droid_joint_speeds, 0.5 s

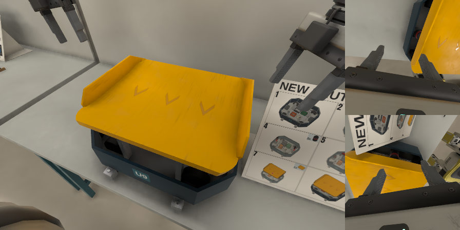R joints 101 34 -79 91 -70 100 125, 440 -104 297, -9 19 -98, -89 -46 0, 80. L joints 116 60 -98 57 -76 110 -3, 470 468 318, -1 -18 -98, -5 -98 18, 80. Torso joints 458. Base. Head 20 45. Camera 116 28 484, 67 24 -71, 34 -94 0

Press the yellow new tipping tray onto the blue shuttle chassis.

[-0.06, 0.55, 0.04, 0.07, -0.04, 0.16, -0.46, 0.27, 0.00, 0.00, 0.00, -0.01, 0.00, 0.00, 0.00, 0.27, 0.000, 0.000, 0.000, 0.000, 0.00, 0.00]
